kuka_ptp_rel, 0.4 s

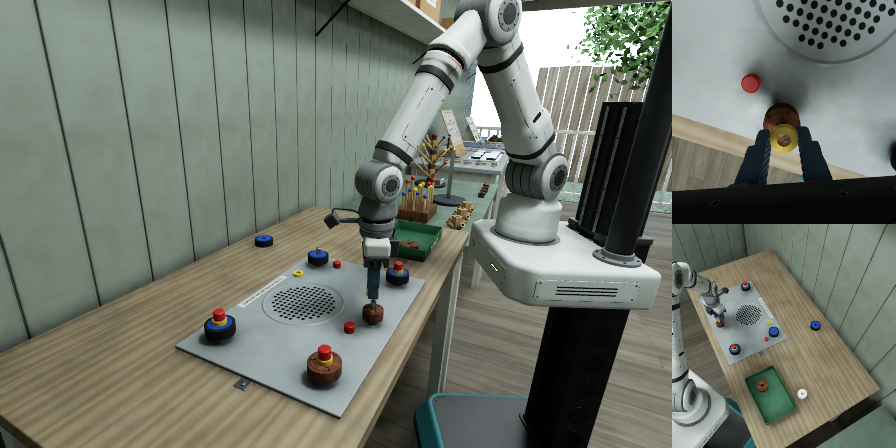R joints -32 33 115 0 33 32, 468 251 79, 0 -1 -100, 0 -100 1, 26. Torso joints 555. Base. Camera 525 928 448, 3 -95 -32, -100 -3 2

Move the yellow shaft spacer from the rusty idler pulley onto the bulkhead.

PTP_REL {A1 4.52, A2 4.90, A3 -3.41, A4 -0.11, A5 -1.53, A6 -4.43}
GRIP(12.9)
